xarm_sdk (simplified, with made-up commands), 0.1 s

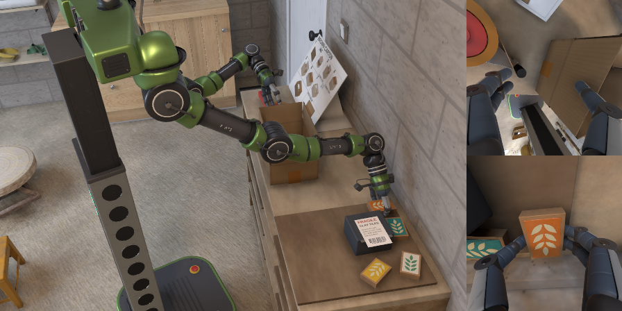R 712 -425 31, 17 -5 -98, 30 95 0, 51, tips 0 -34 145, 12 34 146, -12 34 146. L 641 182 149, 8 -48 -87, -7 -88 47, 99, tips 0 59 145, 12 -58 146, -12 -58 147. Base. Camera -179 -1281 1193, 30 73 -61, 90 -44 -8
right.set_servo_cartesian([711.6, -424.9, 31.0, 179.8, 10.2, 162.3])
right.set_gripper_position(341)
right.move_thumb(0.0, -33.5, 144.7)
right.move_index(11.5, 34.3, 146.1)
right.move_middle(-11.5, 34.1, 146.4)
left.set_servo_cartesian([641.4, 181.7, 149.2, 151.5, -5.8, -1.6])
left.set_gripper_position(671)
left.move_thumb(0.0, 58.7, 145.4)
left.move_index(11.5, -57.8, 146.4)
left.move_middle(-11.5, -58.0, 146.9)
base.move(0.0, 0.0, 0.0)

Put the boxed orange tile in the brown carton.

right.set_servo_cartesian([711.8, -424.1, 55.5, 179.8, 10.2, 162.3])
right.set_gripper_position(242)
right.move_thumb(0.0, -19.5, 141.7)
right.move_index(11.5, 21.1, 143.4)
right.move_middle(-11.5, 21.0, 143.7)
left.set_servo_cartesian([641.3, 181.7, 149.3, 151.5, -5.8, -1.6])
left.set_gripper_position(672)
left.move_thumb(0.0, 58.9, 145.4)
left.move_index(11.5, -57.8, 147.1)
left.move_middle(-11.5, -58.3, 146.8)
base.move(0.2, 0.2, 0.0)
